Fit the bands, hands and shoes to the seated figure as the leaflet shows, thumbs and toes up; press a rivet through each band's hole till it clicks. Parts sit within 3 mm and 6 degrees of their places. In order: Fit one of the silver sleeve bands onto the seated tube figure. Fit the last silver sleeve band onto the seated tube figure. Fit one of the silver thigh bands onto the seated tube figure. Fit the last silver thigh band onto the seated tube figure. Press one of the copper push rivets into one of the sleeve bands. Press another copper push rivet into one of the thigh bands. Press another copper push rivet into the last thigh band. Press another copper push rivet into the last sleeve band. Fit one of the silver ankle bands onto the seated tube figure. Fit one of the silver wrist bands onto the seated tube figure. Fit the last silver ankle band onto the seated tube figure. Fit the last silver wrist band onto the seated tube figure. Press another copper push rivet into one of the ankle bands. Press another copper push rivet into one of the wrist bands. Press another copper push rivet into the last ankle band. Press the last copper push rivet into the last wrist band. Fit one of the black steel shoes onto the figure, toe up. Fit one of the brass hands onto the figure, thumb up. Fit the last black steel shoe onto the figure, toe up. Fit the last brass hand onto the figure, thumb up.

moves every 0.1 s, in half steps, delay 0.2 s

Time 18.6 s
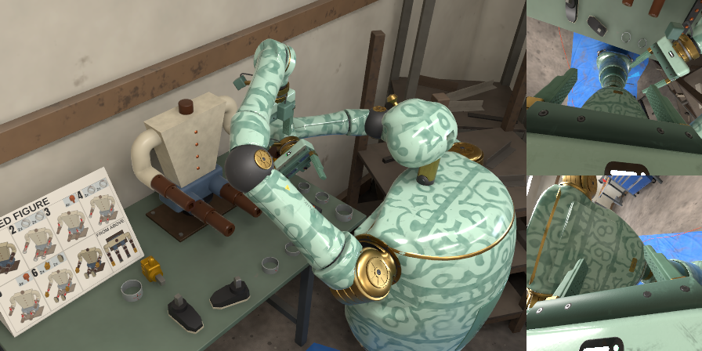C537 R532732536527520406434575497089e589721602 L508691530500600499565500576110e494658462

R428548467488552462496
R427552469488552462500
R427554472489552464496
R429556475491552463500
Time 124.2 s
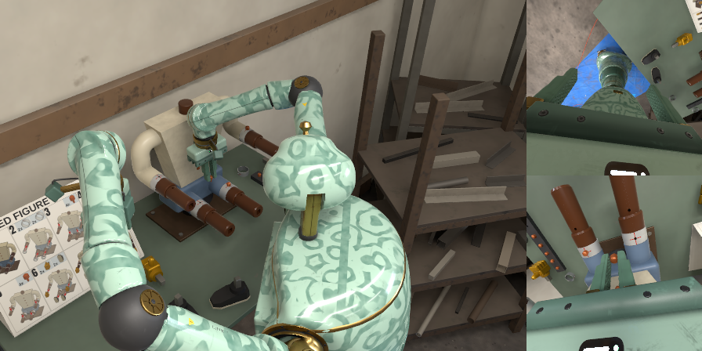C537 R463763584504600502425504434012e530686581 L432691442500600500518500598110e455658376

R493528495498498504500
hold
hold
R500502500500500502500
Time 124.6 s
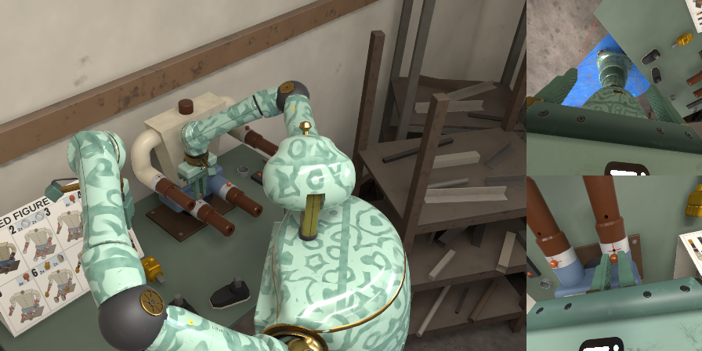C537 R457773580500600499429499429012e523689581 L432691442500600500518500598110e455658376

hold
R500504500500500500494
R502506500500500500494
R502510500500500500494
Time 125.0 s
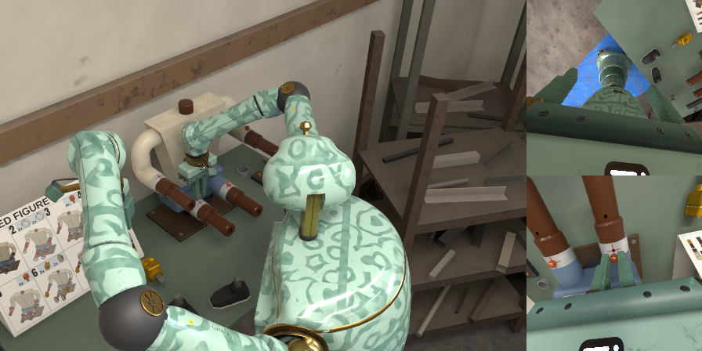C537 R457773580499600499429498429012e523690581 L432691442500600500518500598110e455658376

R502512500
R500512500
R500512500
R500512500
